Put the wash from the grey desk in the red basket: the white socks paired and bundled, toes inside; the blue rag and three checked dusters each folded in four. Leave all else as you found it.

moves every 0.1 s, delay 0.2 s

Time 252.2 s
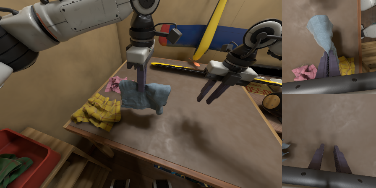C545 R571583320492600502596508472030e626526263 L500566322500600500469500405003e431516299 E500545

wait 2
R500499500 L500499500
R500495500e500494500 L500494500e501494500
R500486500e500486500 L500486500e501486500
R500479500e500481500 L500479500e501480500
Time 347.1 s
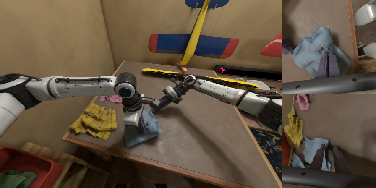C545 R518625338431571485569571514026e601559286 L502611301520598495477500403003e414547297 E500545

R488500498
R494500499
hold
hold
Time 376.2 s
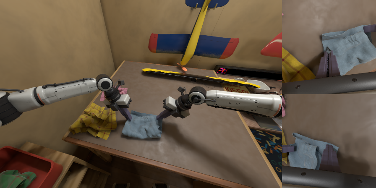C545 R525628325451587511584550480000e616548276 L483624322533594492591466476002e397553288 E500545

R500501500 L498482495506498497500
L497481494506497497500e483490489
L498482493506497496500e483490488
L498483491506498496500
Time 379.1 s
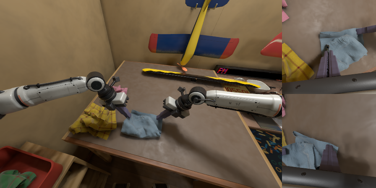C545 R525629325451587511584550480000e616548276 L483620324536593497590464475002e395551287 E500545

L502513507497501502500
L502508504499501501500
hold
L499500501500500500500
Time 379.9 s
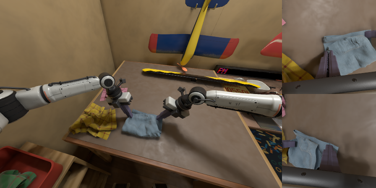C545 R525629325451587511584550480000e616548276 L484626327533594491591466475002e401554290 E500545

hold
R500501500500500500510 L499497501500500500515
R502497499500500501506 L497490501500500501500
R504493498501500503508 L494482500
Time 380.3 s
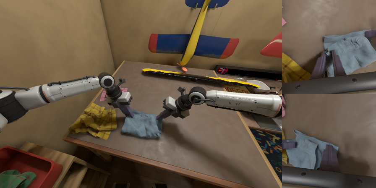C545 R525629325451587511584550480000e616548276 L484625327533594491591466475021e400554290 E500545

R506489498501500504500 L493478499501500502500
R508488497501500505505 L494478498501500503507
R511489494501500507500 L500484493501499504500
R513492489502500509520 L508491485501499506506
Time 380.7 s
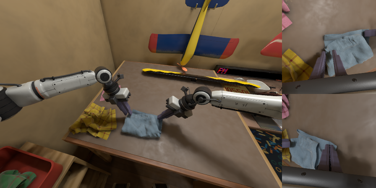C545 R528624323445583513581556481010e621547271 L481616326530595492592469475028e399549290 E500545

R515493482503500513500 L517495473502498510500e516488511
R516493477503500515509 L524496465503497512506e527486516
R513495476503500514500 L526498465503496512500e533488517
R507497477503500512506 L524500470502496510500
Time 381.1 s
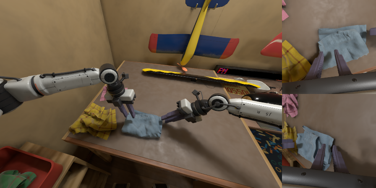C545 R535621315431570516568571484031e630548255 L489613314515599497596485478040e405544294 E500545

R500500479502500509500 L520506477501495508500
R496502480502500507507 L517513482500495506500
R494503482501499506500 L514517487500496504500
R494503485500499504500 L510516490500496503500
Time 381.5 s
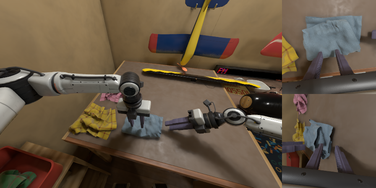C545 R535621305422560519558580486044e634548244 L498617304503600499599497485040e419543300 E500545

R496502491500500502500 L506510495
hold
L500500500
hold
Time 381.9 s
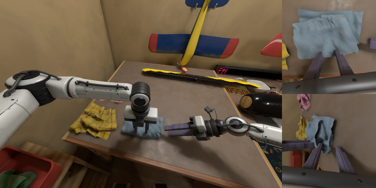C545 R534622302420558519556582487044e634549242 L500621302501600500599499488040e424545301 E500545

R499500500 L499500500
R494499501 L497502500
R489497502 L495505499500500501500
R485496503 L493507499
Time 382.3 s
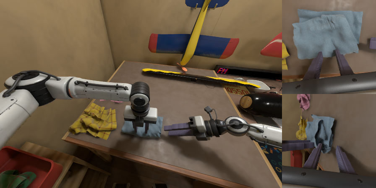C545 R532621302420558519556582487044e634549243 L499621302501600500599499487040e424545300 E500545

R482496503 L492508500
R482497503 L494508500500500501500
R485499503e495501514 L497509500
R487503503e495501514 L499510500
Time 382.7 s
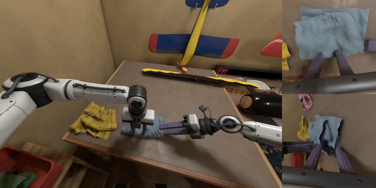C545 R525620304420558519556582486044e632551248 L496624302500600500599500487040e422547300 E500545

R487505503e494503514 L499510500
R489505502 L500509500
R491504503 L500508500
R490503503
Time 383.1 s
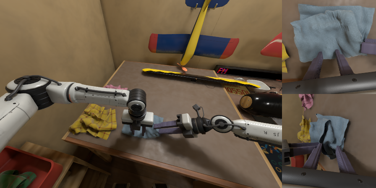C545 R520621305420558519556582486044e630551254 L496628302500600500599500488040e422549300 E500545

R488501503
R485500503
R484500503
R486500504
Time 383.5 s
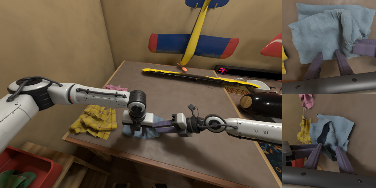C545 R513622306420558519556582487044e627552259 L496629302500600500599500487040e422550300 E500545

R489500503500500500490
R495503501500500500490
R501505500500500500490
R503506499
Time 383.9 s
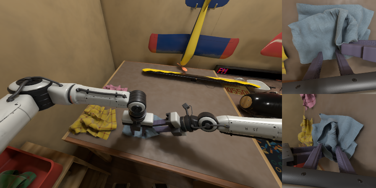C545 R509623307420558519556582486044e624553264 L496629302500600500599500487040e422550300 E500545

R504507499500500500490
R504505500500500500490
R505507499500500500490
R504507499500500499490 L500502500
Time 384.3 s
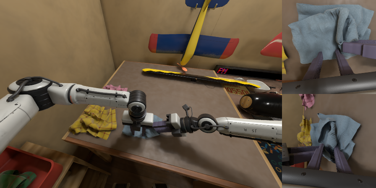C545 R510624307420557519555582487033e625554263 L496629302500600500599500487040e422550300 E500545

R504507499
R502503500499500499490
R502503500499500499490
R500500501500500500496
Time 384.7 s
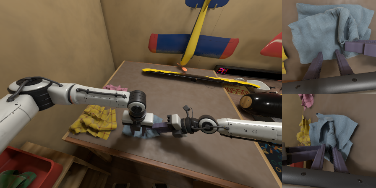C545 R512626307420557519556582487012e625555262 L496629302500600500599500487040e422550300 E500545

hold
hold
hold
R501500504
R502500508
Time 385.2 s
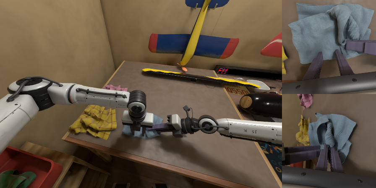C545 R512626307420557519556582487008e625555262 L496629302500600500599500487040e422550300 E500545

R503500511
R503500513
R504500515
R504499516
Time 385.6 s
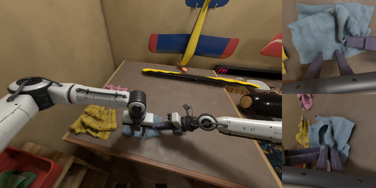C545 R513626311420557518556582487008e624556263 L496629302500600500599500487040e422550300 E500545

R504499516
R503500512
hold
hold
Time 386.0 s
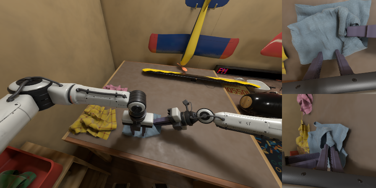C545 R514626317420557518556582487007e623557264 L496629302500600500599500488040e422550300 E500545

hold
L500500500
hold
hold
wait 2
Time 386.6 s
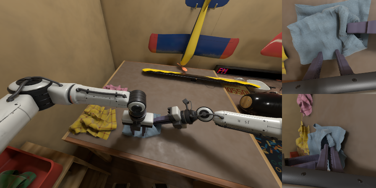C545 R514626318420557519556582487007e623557263 L496629302500600500599500488040e422550300 E500545

R508494496500500500505
R516488493500500500511
R519485493500500499500
R518485493499500497520
R517485495498499492500
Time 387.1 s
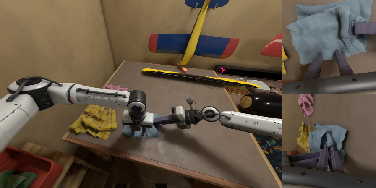C545 R520621315421558519556581487018e627554258 L496629302500600500599500488040e422550300 E500545

R516485497497499487509
R514487499496500485500
R512490500497501486500
R507494501498500491500
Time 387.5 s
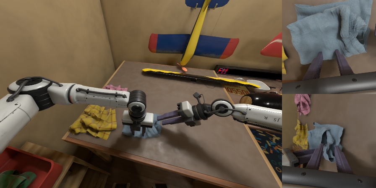C545 R528614314434573516571568483036e629546257 L496629302500600500599500488040e422550300 E500545

hold
hold
hold
R498504494501500508494
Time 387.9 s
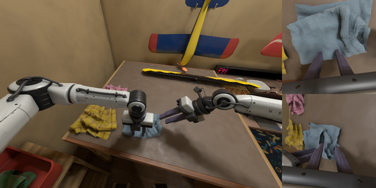C545 R529613314438577515575564482036e628543259 L496629302500600500599500488040e422550299 E500545

R496506489503500515488
R496506488504500517500
R497506490504500516500
R499504495503500509500
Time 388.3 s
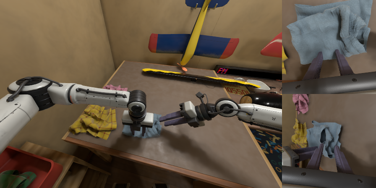C545 R527616310423562517560579486024e631547252 L496629302500600500599500488040e422550300 E500545

R500501499501500503500
hold
hold
hold
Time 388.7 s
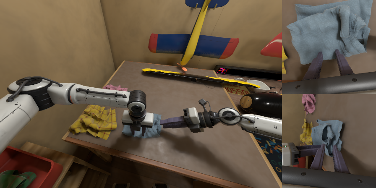C545 R527616309420557519555582487024e632549249 L496629302500600500599500488040e422550300 E500545

hold
R496505510
R491510519
R487513516
R485513509
R485512505
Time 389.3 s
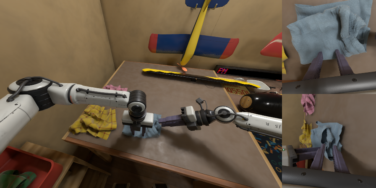C545 R524620314420557518555582487024e629553255 L496629302500600500599500488040e422549299 E500545

R487510504
R489507502
R490504502
R493500503
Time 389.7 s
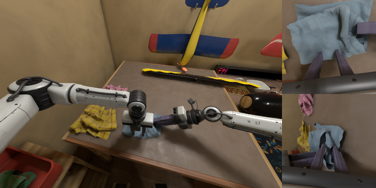C545 R518624316420557518555582487024e625556261 L496629302500600500599500488040e422549299 E500545

R497498505500500500497
R501496508
R505495512500500500494
R508494515
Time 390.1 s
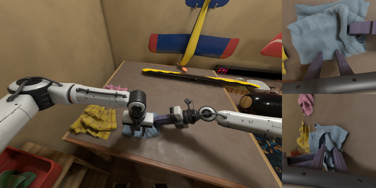C545 R516624318420557518555582487024e624556263 L496629302500600500599500488040e422550300 E500545

R510494516500500500497
R510494516
R509496515
R505498509
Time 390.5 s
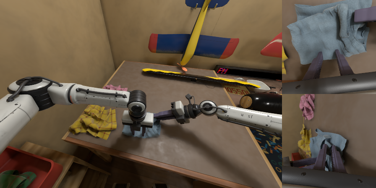C545 R520621324420557518556582487015e624556263 L496629302500600500599500488040e422550299 E500545

R502499503
hold
hold
hold
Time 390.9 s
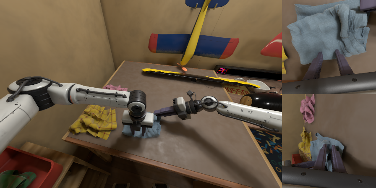C545 R522620328420557518555582487015e623556264 L496629302500600500599500488040e422550300 E500545

hold
R508495496504500494505e506484497
R516489492508500489509e512473491
R517486490510497488500e511476489
R515489490509493488510e508482491
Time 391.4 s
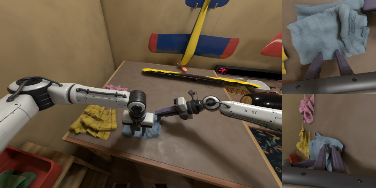C545 R525618326425562522562578492015e626550262 L496629302500600500599500488040e422550299 E500545

R510494492506489489500e502487500
R504499493502486490500e496494509
R501501494501484490500
R501500494501484490500
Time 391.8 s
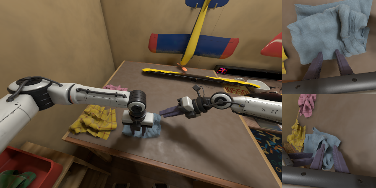C545 R530615322434573516575565512025e627544261 L496629302500600500599500488040e422550300 E500545

R501500494501485490500
R501501494502485490504
R501501494503484490500
R500501494503484491500
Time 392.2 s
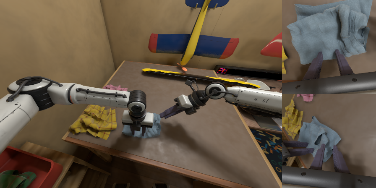C545 R530615319442582504579554530025e623542268 L496629302500600500599500488040e422549300 E500545

R500501494503485491500
R500501495503485491500
R500501494503485491500
R500502494504485492503
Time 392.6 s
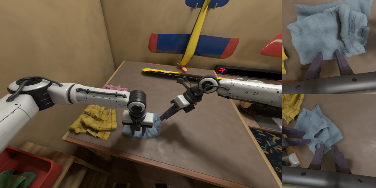C545 R530615316456590495575539553029e619540274 L496629302500600500599500488040e422549300 E500545

R500501494504486492500
R500501494504487492500
R499501495504487493500e491492510
R499501495505487494500e490492509
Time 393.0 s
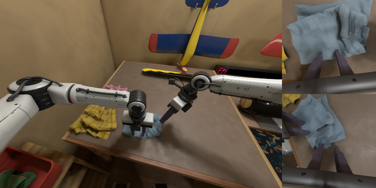C545 R530616314469595493565527571032e614538279 L496629302500600500599500488040e422549300 E500545

R500501495505487494500
R500502495505488494503
R499502495504489494500
R499501495504490495504
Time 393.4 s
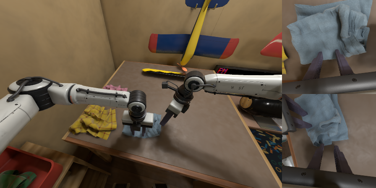C545 R530617312478597495554517582032e611536282 L496629302500600500599500488040e422550300 E500545

R500500497505491496500
R500501497504491496505
R500501496504491496500
R500501496504492497500
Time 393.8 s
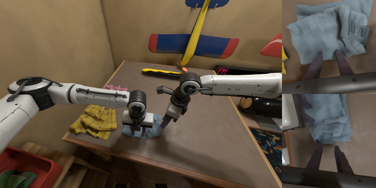C545 R530617310485599499542507590037e608534285 L496629302500600500599500488040e422550300 E500545

R500500497503494498500
R500500498503495498500
hold
hold
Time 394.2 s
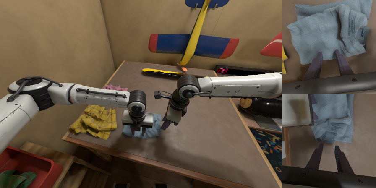C545 R530617309489599503532501595037e607533285 L496629302500600500599500488040e422550299 E500545

R500500500500500500500
hold
R499500502500499500504
R495496512499497498500
R490493522498496496505
R485494526499495494500
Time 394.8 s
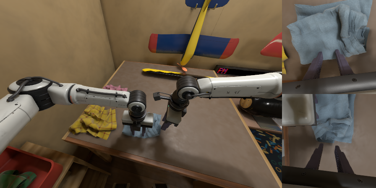C545 R529617309490599503530500595037e605533287 L496629302500600500599500488040e422550300 E500545

R484498523499495494500
R486505517499497496500
R489512511500499498500
R494516505500499499500
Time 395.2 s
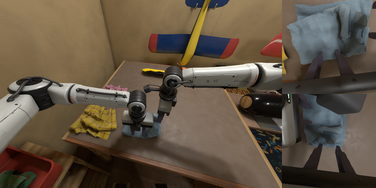C545 R522616320499600500524501597042e592532294 L496629302500600500599500488040e422550299 E500545

R498517501e493505503
R500517500501500500500
R500514501501500500486
R500508499
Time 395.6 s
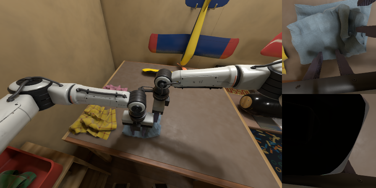C545 R521622322500600499523501597042e588535296 L496629302500600500599500488040e422549300 E500545

R500502499500500500472
R500500499
R500500499500500500460
R500500499500500500490
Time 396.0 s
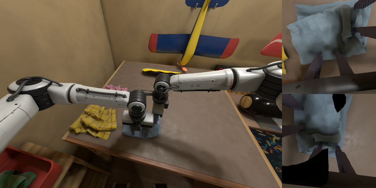C545 R521625321500600500523500597023e588536296 L496629302500600500599500488040e422549300 E500545

R500500499500500500495
hold
hold
hold
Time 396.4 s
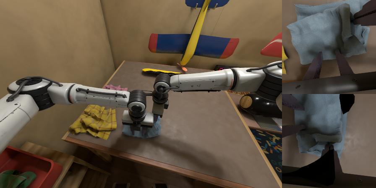C545 R521625321500600500523500597013e588536296 L496629302500600500599500488040e422549300 E500545

hold
hold
R504500499502500506500
R508500497503500513500
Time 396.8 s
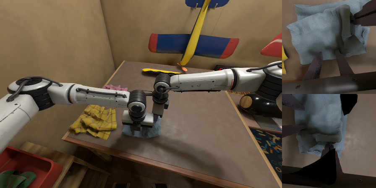C545 R521625321500600500523500597002e588536296 L496629302500600500599500488040e422549300 E500545

R511499494503500517500 L500500500
R512499494504500518500 L500498500500501500500
R512499494504500518500 L500492501500504500500
R512499495504500517500 L500487501500506500500
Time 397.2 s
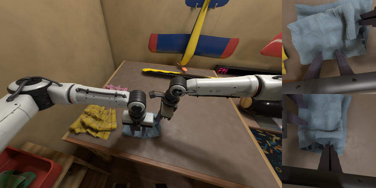C545 R526625319474596506523500597002e607539286 L496628302500600500599500486040e422549299 E500545

R510500495502500514500 L500485501500508500500
R507500496501500510500 L500486502500509500500
R504500498501500506500 L501488503500510500500
R502501499501500504500 L501489504500512500500
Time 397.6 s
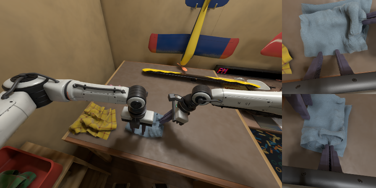C545 R529625317457590510523500597002e620543272 L496623303500600500597500476040e422546300 E500545

R501500499501500503500 L502490506500513500500
R501500499501500503500 L503490507500514500500
R501500499 L504491507500516500500
R501500499500500502500 L504491508500517500500
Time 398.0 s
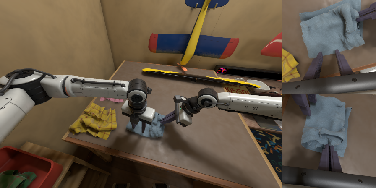C545 R530625317452587511523500597002e622544269 L497618305500600500590500457040e422543300 E500545

R501500500500500502500 L504492509500517500500
R501500500500500502500 L505493510500517500500
R501500499500500502500 L505494510500517500500e505493501
L505495509501517500500
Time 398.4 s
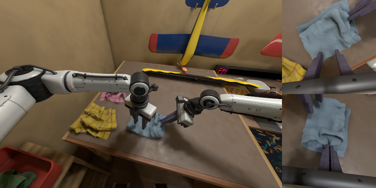C545 R531625316450586511523500597002e623545267 L499614309500600500576500435040e424541301 E500545

L505497509501517500500
L504498509500517500503
L505498509500516500500
R500500500501500501500 L505499508500516500500
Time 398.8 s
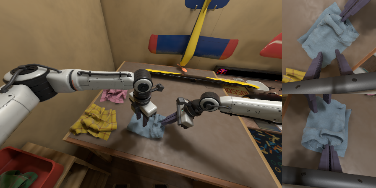C545 R531627316449585512523501597002e623546267 L501614313500600500556500417040e427541301 E500545

L506500508500517500500
R500500500500500500500 L506500509500517500503
L507500509500517500500
L507500510501517500500
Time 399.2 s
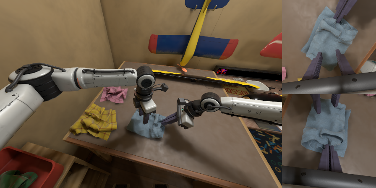C545 R531627316448585512523500597002e624546266 L504614317500600500530500404043e430541302 E500545

L507500510501517500500
L507500509500517500500
L506500509500516500500
L506500508500515499500
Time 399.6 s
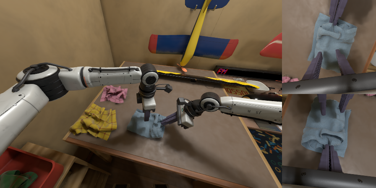C545 R531627316448585512523500597002e624546267 L507614321500600500507500400043e434542302 E500545

L506500507500514499500
L506500507501513500500
L505500506501511500500
L503500505500508500500
